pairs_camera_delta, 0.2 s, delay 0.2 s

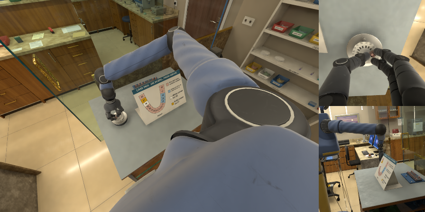R -328 75 908, -11 61 78, -80 41 -44, 4, tips 0 -16 176, 15 14 178, -15 8 177. Base. Head -45 52. Camera 1728, 0 -61 -79

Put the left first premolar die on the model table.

position x=+0 y=+1 z=+2 rotation rx=-1.0 ry=+0.9 rz=-0.7 grip=-4 thumb thumb_x=+0 thumb_y=+4 thumb_z=-1 index index_x=+0 index_y=-6 index_z=-3 middle middle_x=+0 middle_y=+1 middle_z=+0
